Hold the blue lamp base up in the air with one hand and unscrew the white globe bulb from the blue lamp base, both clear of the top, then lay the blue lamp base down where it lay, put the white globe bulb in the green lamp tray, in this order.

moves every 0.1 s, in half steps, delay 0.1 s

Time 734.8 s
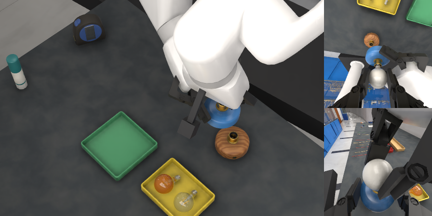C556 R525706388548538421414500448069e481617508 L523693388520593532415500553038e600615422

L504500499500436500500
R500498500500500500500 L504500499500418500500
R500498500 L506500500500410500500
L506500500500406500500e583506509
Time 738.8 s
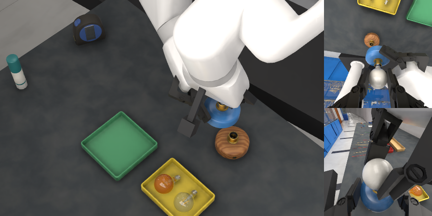C556 R525706388548538421414500448069e481617508 L523693388520593531416500554038e600615422

L504500499500436500500
L504500499500418500500
L507500499501406501500e576502501
L506500500501404501500e585506504
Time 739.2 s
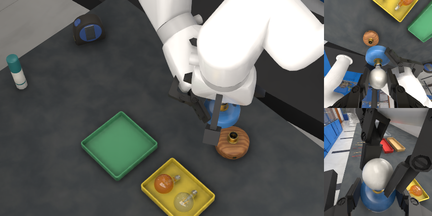C556 R525706388548538421415500448069e481617508 L524693388506593536401500517038e607615422

L506500500500404500500e587510513
L506500500500404500500
L506500503500406500500
L507500502501404501500
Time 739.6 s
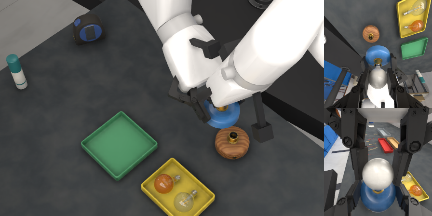C556 R524706388548538421415500448069e481617508 L525693388483593533411500454038e623617425

L504500504500406500500
L503500503500404500500
L501500504500404500500e540524564
L501502504500408500500e527522563
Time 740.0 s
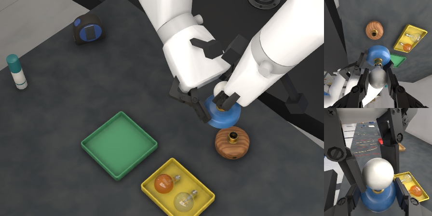C556 R525706388548538421415500448069e481617508 L526693388466593516459500409038e635621436

L501500504500424500500
L500500503500442500500
L500500503500468500500
hold
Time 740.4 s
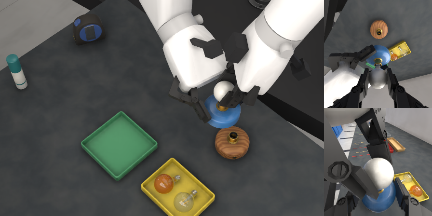C556 R525706388548538421415500448069e481617508 L526693389463593496511500401038e639624446

L500502500
hold
hold
L500500500499500499510
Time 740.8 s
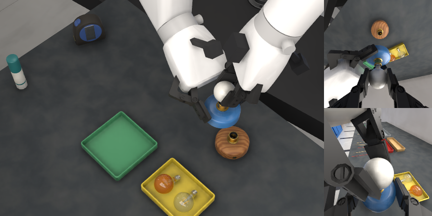C556 R525706388548538421414500448069e481617508 L526693389463593494516501401038e639625448

hold
hold
hold
L499500499499512501500
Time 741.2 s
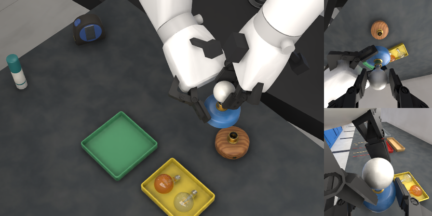C556 R525706388548538421414500448069e481617508 L526693389463593494516500401048e638624448

L500500497500536500500
L502500493500564500500
L502500493501590501500e489482428
L500500494501606501500e472476419
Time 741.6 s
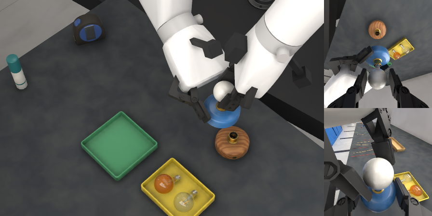C556 R525706388548538421414500448069e481617508 L526693388463593504486499401048e638623443

L497500494501612499500e452474421
L494498497500614500500
L494500497500612500500
L494500497500612500500
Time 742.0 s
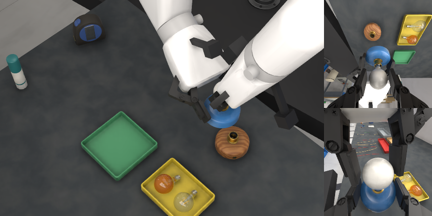C556 R525706388548538421414500448069e481617508 L525693388476593529422499438048e630619428

L493500498500614497500
L493500498500614497500
L493500501501614499500
L494500503500600500500
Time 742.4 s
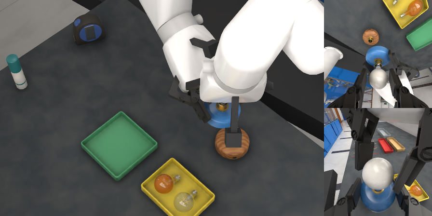C556 R525706388548538421414500448069e481617508 L524693387503593537400500510048e612615422

L494500503500578500500
L497500503500548500486
L499502501500522497500
hold
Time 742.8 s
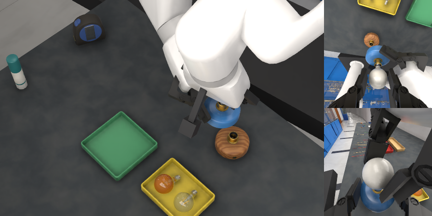C556 R525706388548538421414500448069e481617508 L523693388520593531416499555040e600615422

hold
L500500500500490500500
L501500499500472500495
L503500500500448500500
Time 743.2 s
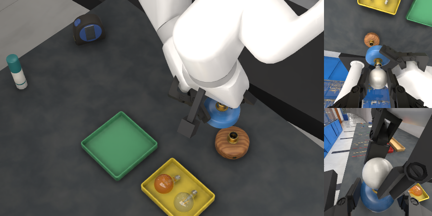C556 R525706388548538421414500448069e481617508 L523693388519593532415500552038e600615422

L504500499500426500500
L506500500500412500500
L506498500500406500500e585504502
L506498500500404500500
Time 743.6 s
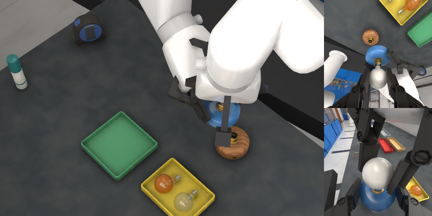C556 R525706388548538421415500448069e481617508 L524693388501593537400500503038e608615422

L506500500500404500500
L507500502500404500500
L506500503500404500500
L506500503501406501500
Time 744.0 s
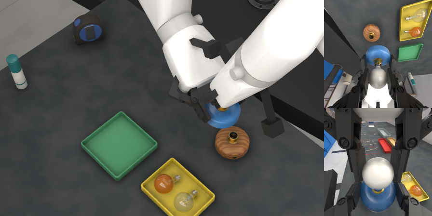C556 R525706388548538421415500448069e481617508 L525693388478593530419500441038e625617425

L503500503499406501500
L503500503499404501500e548524559
L501500504500404500500
L501502504500414500500
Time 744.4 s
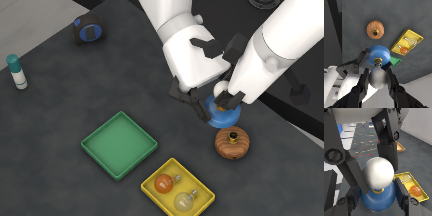C556 R525706388548538421415500448069e481617508 L525693389464593511472500404038e637621436

L501500504500430500500
L500502503500452500500
L500500503500472500500
L499500501499488499510
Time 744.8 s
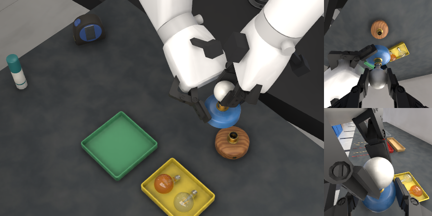C556 R525706388548538421415500448069e481617508 L526693389463593495515501401038e639624446

L500500500
hold
L500500500
L500500500500514500500
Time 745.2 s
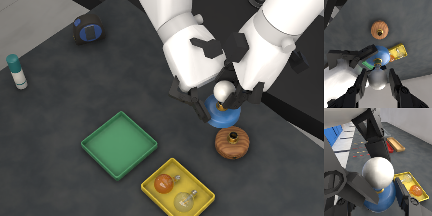C556 R525706388548538421414500448069e481617508 L526693389463593493518500402048e639625448

L500500497500536500500
L502500493501566501500e502488445
L500500494501592501500e492482425
L500500492500608500500e472476419
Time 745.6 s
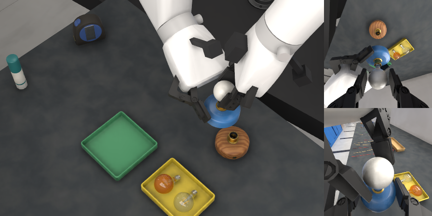C556 R525706388548538421414500448069e481617508 L526693389463593505488500401048e639623443

L496500493500616500500e451472423
L494500494500616500500e431472431
L494500497501614499500e418474443
L493498498500616500500
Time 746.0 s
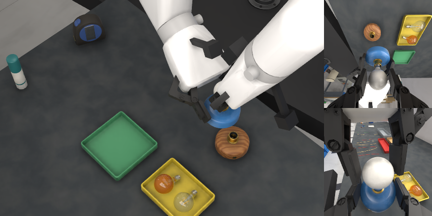C556 R525706388548538421414500448069e481617508 L525693387476593529421499438048e631619428

L493500498500616500500
L493500501501616499500
L493500501500616497500
L494500503501602499500
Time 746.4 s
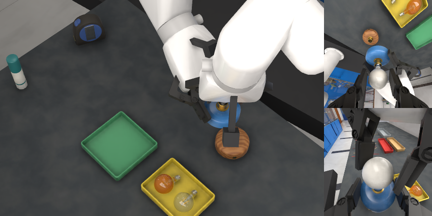C556 R525706388548538421414500448069e481617508 L524693387504593537401499513048e612615421

L496500504500580500500
L497500503500550500486
L499500501499522499500
hold
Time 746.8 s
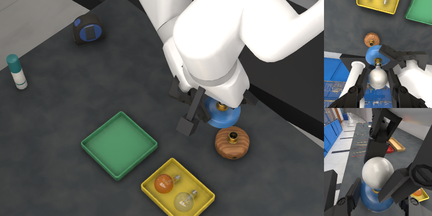C556 R525706388548538421414500448069e481617508 L523693388521593531418499558040e600615422

hold
L500500500500490500500
L501500499500472500495
L504500499500446500500
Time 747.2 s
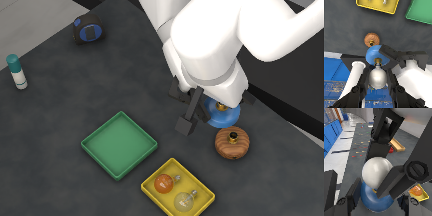C556 R525706388548538421414500448069e481617508 L523693388520593531416500555038e600615422

L504500499500422500500
L506500500500406500500
L506500500500400500500e586504500
L507500502501400501500
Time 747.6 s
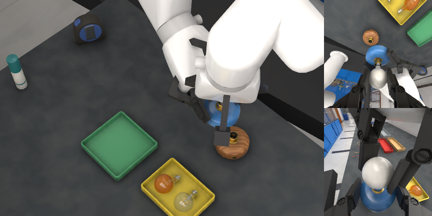C556 R525706388548538421415500448069e481617508 L524693387502593537400500504038e608615422

L507500502501400501500
R501498499500500500500 L507500502501402501500
L506500503500402500500
R500498500 L504500501500400500500
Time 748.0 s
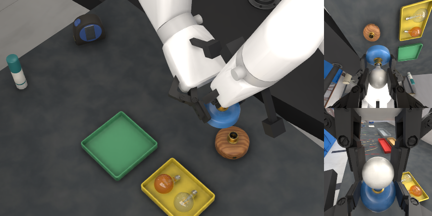C556 R525706388548538421415499448069e481617508 L525693388478593530420500440038e626617425

L504500504500400500500e560524556
L501502504500400500500e547524560
L501502504500400500500
L500502506500412500500
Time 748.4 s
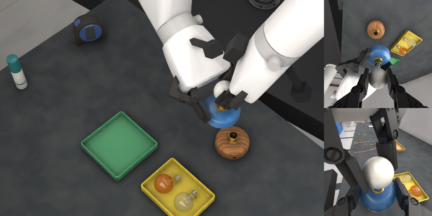C556 R525706388548538421415499448069e481617508 L526693389464593510476501403038e638622436

L501502504497430500500
L500502503499456499500
L499502501499478499500
L500502500
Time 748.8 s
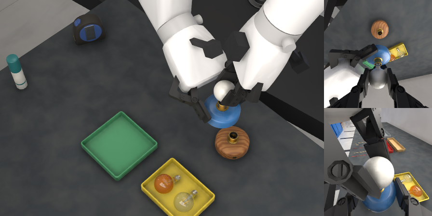C556 R525706388548538421415500448069e481617508 L526692389463593493519500402038e639625447

hold
hold
L500502500500500500510
hold
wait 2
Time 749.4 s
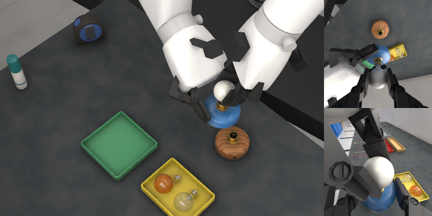C556 R525706388548538421415500448069e481617508 L526693389463593493520501402038e639625448

hold
hold
L499498499500506500500
L500498497500526500500
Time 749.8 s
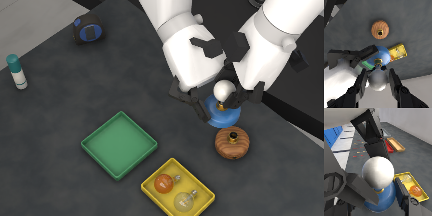C556 R525706388548538421415500448069e481617508 L526693389463593493520500402048e639625448

L501500496500550500500
L502500493500580500500e497486436
L499500493500602500500e483480419
L497500491500616500500e462474414
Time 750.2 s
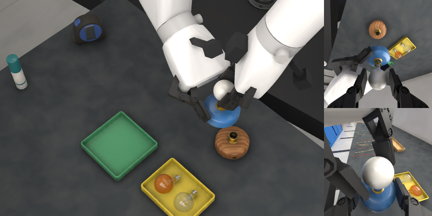C556 R525706388548538421415500448069e481617508 L526693388463593507480500402048e639623441

L496500496500618500500e441472424
L496498496500618500500e423474435
L494498497501616499500
L493498498501618499500
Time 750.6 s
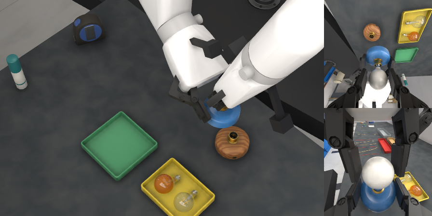C556 R525706388548538421415500448069e481617508 L525693387479593531416499446048e629618426

L493500498501618499500
L493500501500616500500
L491500503500614500500
R500500500 L493500504500594500500
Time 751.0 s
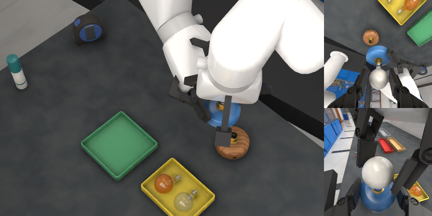C556 R525706388548538421415500448069e481617508 L524693387508593536403499523048e609615421

L494502503500568497486
L500502503500534497500
hold
L501498499500502500500
